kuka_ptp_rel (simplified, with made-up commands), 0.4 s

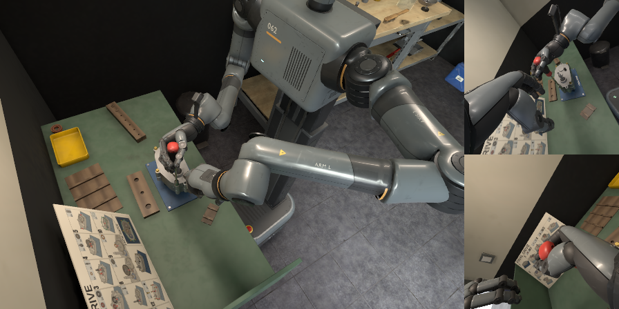R joints -11 15 -40 117 -37 -26 146, 510 8 1147, 53 85 -1, 81 -50 -31, 0, tips 16 38 123, 24 52 124, 6 53 123, -14 63 121. L joints 68 83 -70 125 110 -46 -29, 491 141 1164, 0 -1 -100, -22 97 -1, 58, tips 16 -9 124, 27 -84 125, 6 -84 125, -13 -40 67. Torso joints 843. Base. Camera 698 393 1807, -42 -39 -82, -77 62 10

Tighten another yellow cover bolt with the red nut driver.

R: PTP_REL {A1 18.14, A2 28.88, A3 -7.94, A4 -0.83, A5 27.24, A6 20.76, A7 -1.18}
R: GRIP(26.8)
R: SET_thumb({thumb_x 0.9, thumb_y -12.2, thumb_z 0.5})
R: SET_index({index_x 1.2, index_y 16.1, index_z -0.1})
R: SET_middle({middle_x 0.0, middle_y 13.5, middle_z 1.0})
R: SET_ring({ring_x -1.2, ring_y 9.2, ring_z 0.0})
L: PTP_REL {A1 -0.05, A2 0.04, A3 0.02, A4 -0.07, A5 0.12, A6 -0.01, A7 -0.16}
L: GRIP(58.2)
